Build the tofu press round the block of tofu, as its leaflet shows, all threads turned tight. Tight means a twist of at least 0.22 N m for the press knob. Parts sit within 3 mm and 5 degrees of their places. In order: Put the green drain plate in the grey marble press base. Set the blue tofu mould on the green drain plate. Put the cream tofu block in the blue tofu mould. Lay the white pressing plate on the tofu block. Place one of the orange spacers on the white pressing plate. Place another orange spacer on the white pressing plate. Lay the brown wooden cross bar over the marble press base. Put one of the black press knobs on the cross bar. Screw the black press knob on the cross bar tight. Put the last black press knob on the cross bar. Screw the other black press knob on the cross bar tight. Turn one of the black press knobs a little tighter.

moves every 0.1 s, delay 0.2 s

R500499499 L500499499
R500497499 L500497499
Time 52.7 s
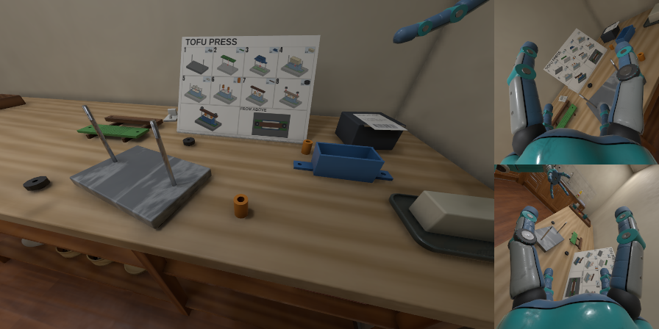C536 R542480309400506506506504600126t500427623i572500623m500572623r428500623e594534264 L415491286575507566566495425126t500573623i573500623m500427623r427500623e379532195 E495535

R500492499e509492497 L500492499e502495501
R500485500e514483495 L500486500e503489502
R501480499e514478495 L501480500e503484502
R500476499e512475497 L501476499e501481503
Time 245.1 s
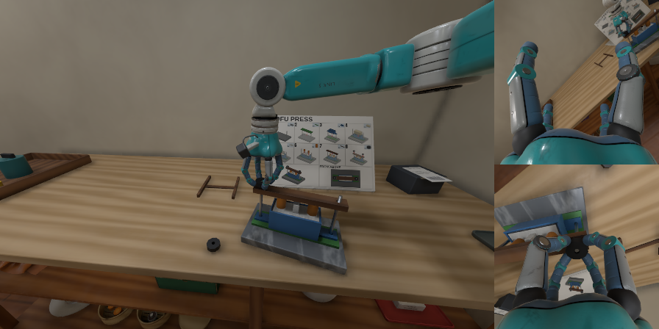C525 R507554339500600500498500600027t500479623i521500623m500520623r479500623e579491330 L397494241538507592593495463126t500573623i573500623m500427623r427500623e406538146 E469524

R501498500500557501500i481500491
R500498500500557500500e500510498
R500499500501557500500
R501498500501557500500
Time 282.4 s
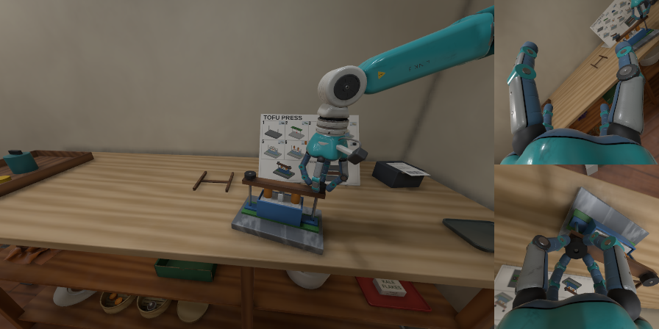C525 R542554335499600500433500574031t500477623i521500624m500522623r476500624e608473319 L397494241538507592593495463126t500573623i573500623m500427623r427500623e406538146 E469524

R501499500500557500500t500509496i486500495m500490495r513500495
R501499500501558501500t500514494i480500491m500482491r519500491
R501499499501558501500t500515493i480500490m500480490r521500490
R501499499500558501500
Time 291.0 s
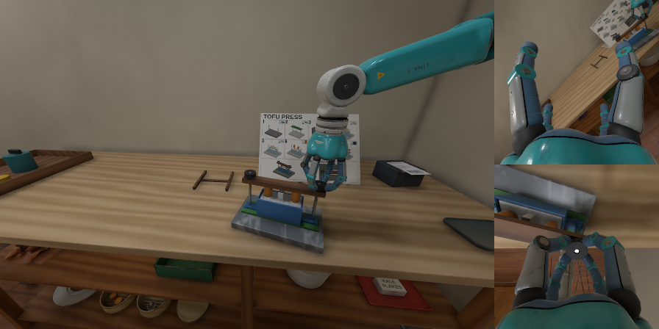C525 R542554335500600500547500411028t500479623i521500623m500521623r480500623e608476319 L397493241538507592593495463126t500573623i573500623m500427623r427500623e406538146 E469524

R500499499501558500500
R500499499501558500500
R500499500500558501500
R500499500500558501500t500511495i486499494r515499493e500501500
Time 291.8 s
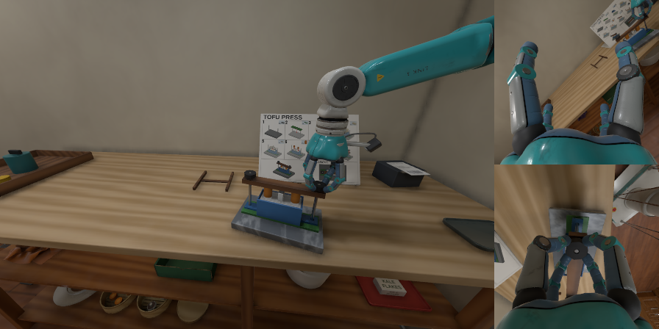C525 R542554335500600499405500470028t500479623i520500623m500521622r480500623e609478318 L397494241538507592593495463126t500573623i573500623m500427623r427500623e406538146 E469524

Ri487499494m499487494r515499493
Ri486499494m499487494r515499493
Ri486499493m499487494r515499493
Rt500508497i490499496m499490496r511499496
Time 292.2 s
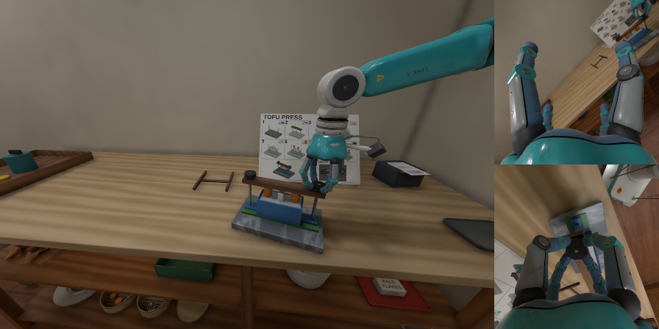C525 R542554335500600499401500489028t500479623i520500623m500521622r480500623e609478318 L397494241538507592593495463126t500573623i573500623m500427623r427500623e406538146 E469524

R500498499500499500500t500503499i496500499m500496499r504500499
R500498499500498500500t500499500i501500500m500501500r499500500
R500499500500495500500t500498500i502500500m500502500r498500500
R500499500500488500500t500497500i503500500m500503500r497500500
R500499499500470500500t500496500i504500500m500504500r496500500
R500499499500453500500t500496500i504500500r495500500e499496501
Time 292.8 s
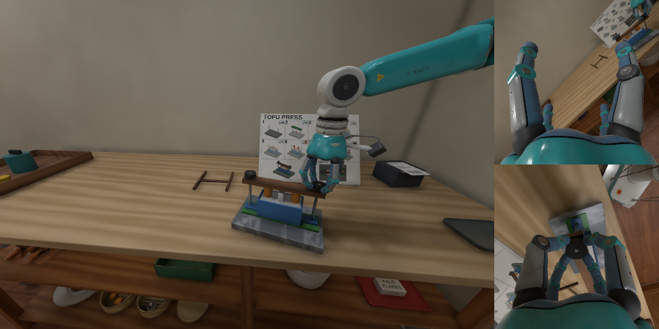C525 R542554335500600499401500483032t500477623i523500623m500523623r477500623e609478318 L397494241538507592593495463126t500573623i573500623m500427623r427500623e406538146 E469524

R501499500500444500500m500503500
R501499500500442499500i502500500
R500499500500442499500
R500498500500442500500i501500500
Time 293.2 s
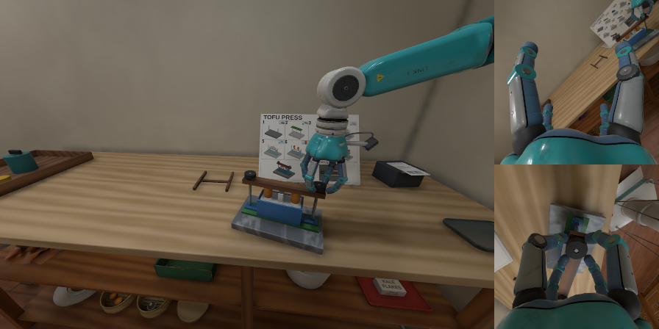C525 R542554335500600499436500423040t500473623i526500623m500527623r473500624e608477319 L397494241538507592593495463126t500573623i573500623m500427623r427500623e406538146 E469524

R500498499500442500500
R500499499500443499500
R500499500500442499500e498496502
R500499500500442499500 Le500502501
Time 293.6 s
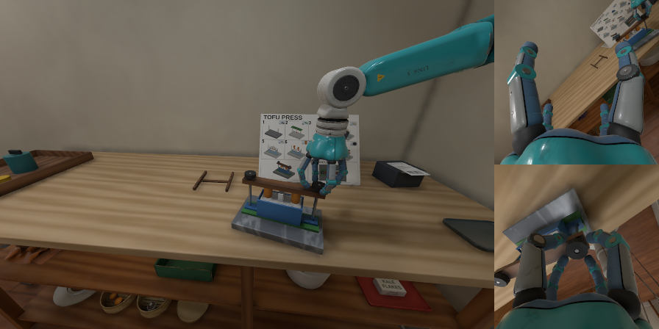C525 R542554335500600500519500402041t500473623i527500623m500527623r472500624e608477319 L397494241538507592593495463126t500573623i573500623m500427623r427500623e406538146 E469524

R501499500500442499500
R501499499499442499500
R500498499499442500500e500494500
R500499499500442500500
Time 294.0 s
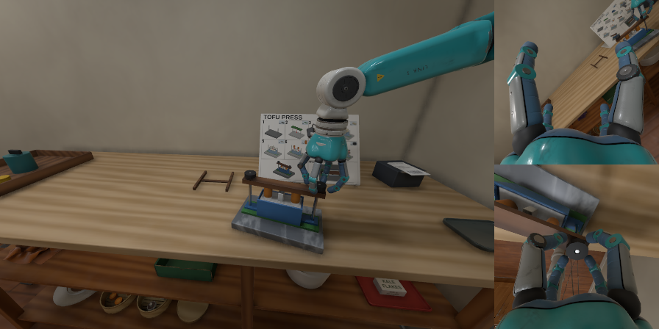C525 R542554335501600501592499461041t500473623i528500623m500527623r472500624e608475319 L397494241538507592593495463126t500573623i573500623m500427623r427500623e406538146 E469524

R500499500500443500500
R501499500500442499500
R501499500500442499500
R500499499500442500500
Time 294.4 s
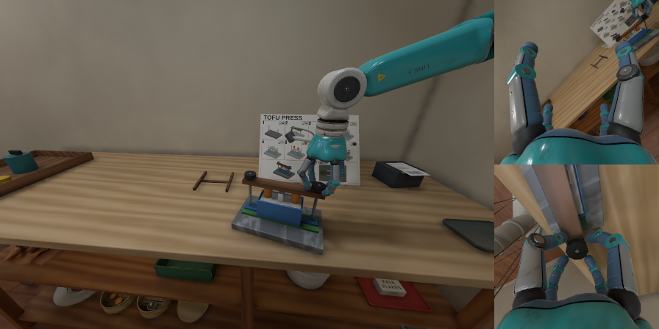C525 R542555335500600501593500536041t500473623i528500623m500527623r472500624e608474319 L397494241538507592593495463126t500573623i573500623m500427623r427500623e406539146 E469524

R500499499499442500500
R500499499499442499500
R500499500500442499500
R500499500500442500500e497496501
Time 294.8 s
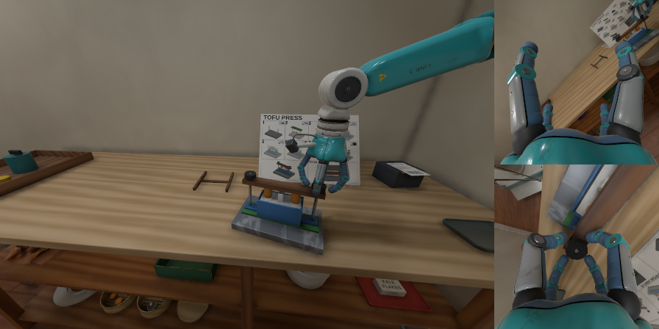C525 R542555335499600500532500595041t500473623i528500623m500527623r472500624e608474319 L397494241538507592593495463126t500573623i573500623m500427623r427500623e406539146 E469524

R500498500500442500500
R500498500500443499500
R501498499500442499500
R501499499500446499500
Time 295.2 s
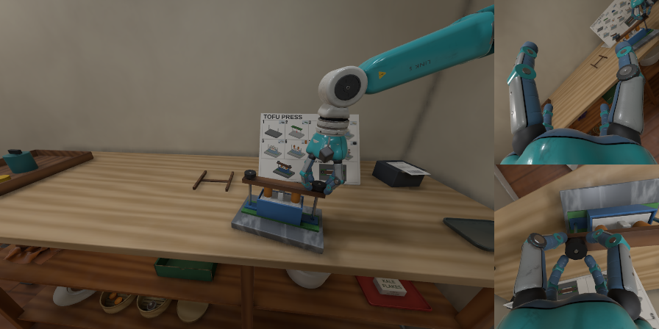C525 R542554335499600500448500585041t500473623i528500623m500527623r472500624e607472319 L397493241538507592593495463126t500573623i573500623m500427623r427500623e406538146 E469524

R500499500500466500500
hold
R500499500500498500500
hold
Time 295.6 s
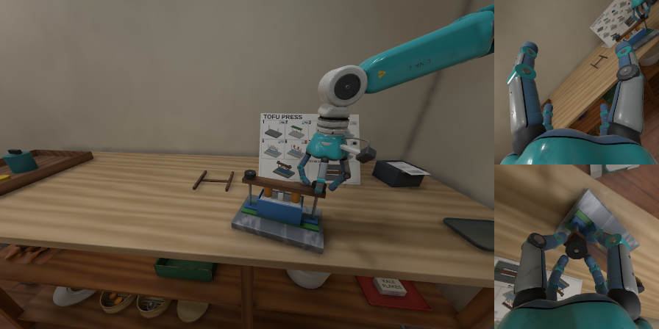C525 R542554335499600500408499539041t500473623i528500623m500527623r472500624e607472319 L397493241538507592593495463126t500573623i573500623m500427623r427500623e406538146 E469524

hold
R501499499500502500500t500505500i496500500m500496500r505500500
R501499499500503500500t500506500i495500500r506500500
R500499499500505500500t500506500i495500500m500496500r506500500
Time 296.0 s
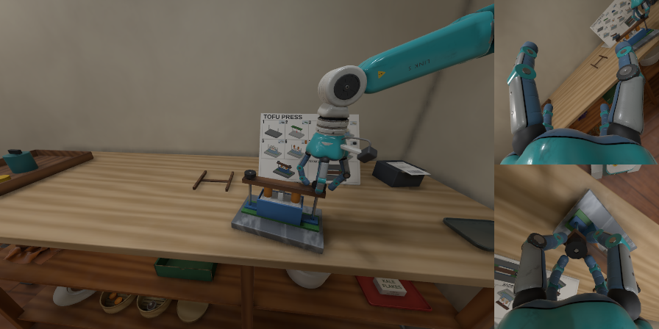C525 R542554335499600500408500538041t500473623i528500623m500527623r472500624e607472319 L397493241538507592593495463126t500573623i573500623m500427623r427500623e406538146 E469524

R500499500500511500500t500506500i495500500m500496501r506500500
R500499500500529500500t500501500i495500500m500496501r506500500
R500499499500548501500i497500500m500495500r501500499e500498500
R499499499500556501500t500507497i492500497m500493497r508500496
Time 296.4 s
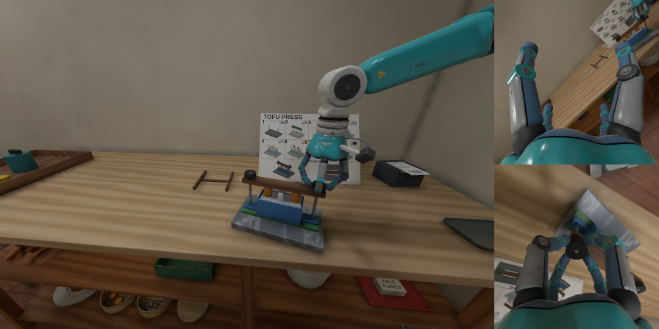C525 R542554335500600499415500552031t500479624i522500624m500523624r478500624e607473319 L397493241538507592593495463126t500573623i573500623m500427623r427500623e406538146 E469524

R500499500500558501500t500513494i486500493m500486493r516500492
R500499500501558500500t500517492i480500489m500480489r522500489
R500499500501558500500i481500490
R500498500500558501500t500515493r520500490
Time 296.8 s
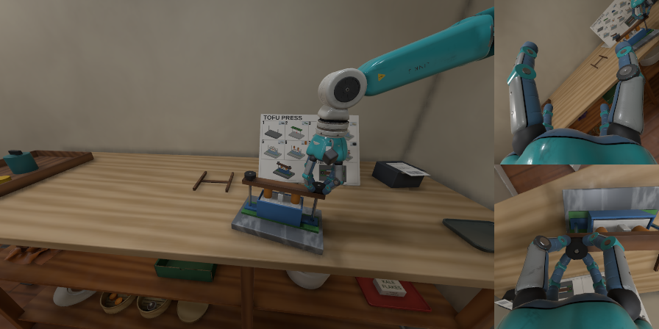C525 R542555335499600500482500598028t500479623i521500623m500521623r480500623e608474319 L397494241538507592593495463126t500573623i573500623m500427623r427500623e406539146 E469524

R500498500500558501500
R500498500501558501500e499500500
R500498500501559500500
R500498500500558501500
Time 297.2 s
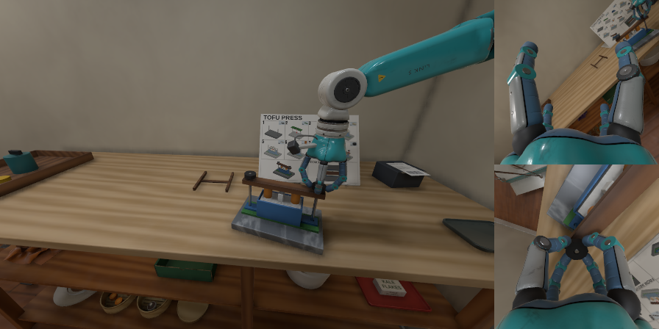C525 R542555335500600500564500577027t500480623i520500623m500521623r480500623e608474319 L397494241538507592593495463126t500573623i573500623m500427623r427500623e406539146 E469524

R500498500500558501500
R500498500501558500500
R500498500501558500500
R500498499501558501500e499500500
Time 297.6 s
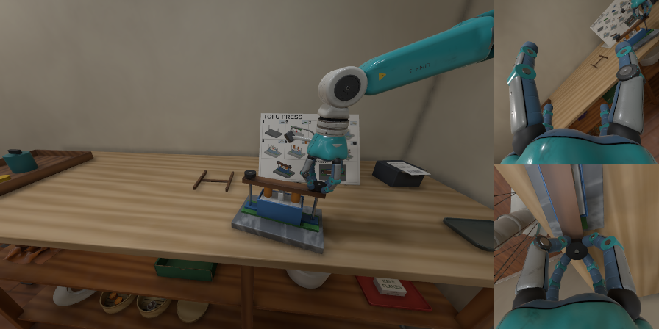C525 R542554335500600500600500500027t500480623i520500623m500521623r480500623e608475319 L397493241538507592593495463126t500573623i573500623m500427623r427500623e406538146 E469524

R500498499500558501500
R500498499500558501500
R500498499500559500500
R500498499500559500500
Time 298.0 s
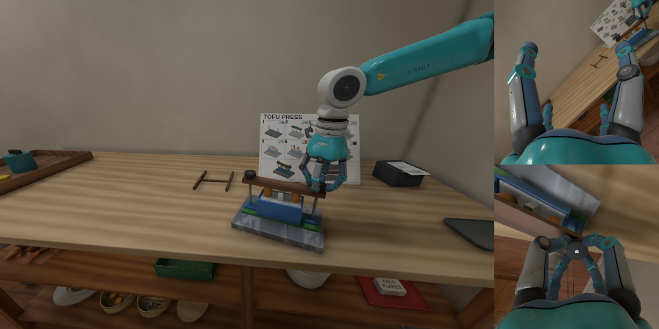C525 R542554335500600500564500423028t500480623i520500623m500521623r480500623e608476319 L397493241538507592593495463126t500573623i573500623m500427623r427500623e406538146 E469524

R500498499500558500500e500500501
R501498499501559500500
R501498499501559500500i481499490r519499491
R500498499500559501500
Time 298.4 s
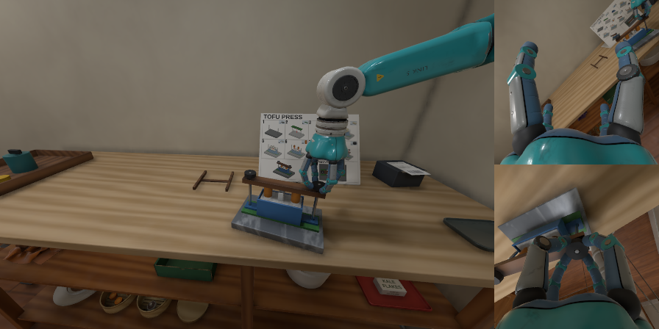C525 R542554335501600499483500401028t500480623i521500623m500521623r480500623e608476319 L397493241538507592593495463126t500573623i573500623m500427623r427500623e406538146 E469524

R500498499500560501500
R500498499500560501500e500500500
R500498499500556500500i480499490m500482491r520499490
R500498499500536500500
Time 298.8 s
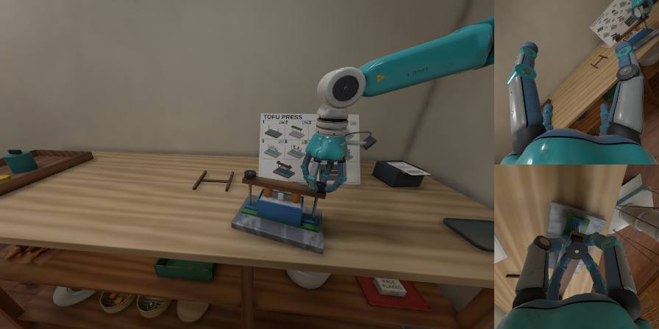C525 R542554335500600499413500450027t500480623i521500623m500521622r480500623e609477318 L397494241538507592593495463126t500573623i573500623m500427623r427500623e406538146 E469524

R500499498i480499491r518499491
Ri480499491r518499491
Ri480499491r519499491
Rt500511495i485499493m500486494r514499493
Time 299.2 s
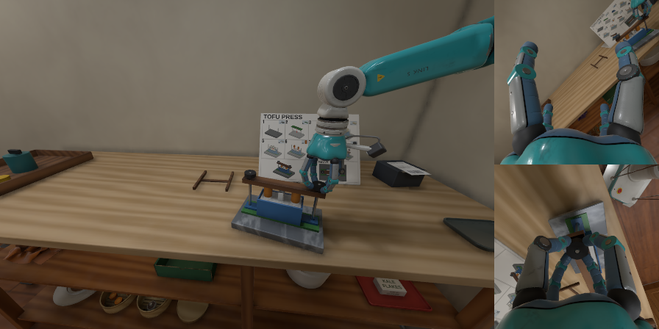C525 R542554335500600499401500489027t500480623i521500623m500521622r480500623e609477318 L397493241538507592593495463126t500573623i573500623m500427623r427500623e406538146 E469524

Rt500504498i495500498m500495498r505500498
Rt500499500i501500500m500501500r499500500
Rt500498500i502500500m500502500r499500500
Rt500497500i503500500m500503500r498500500
R500499499500501500500t500496500i504500500m500504500r497500500
